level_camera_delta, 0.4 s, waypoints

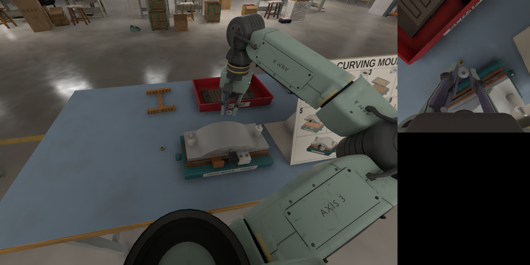R 113 357 434, 0 100 0, 88 0 -47, 24. Base. Head -10 48. Camera 1285, 0 74 67, 100 0 0

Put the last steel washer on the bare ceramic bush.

R537432443500500500490 B500500500
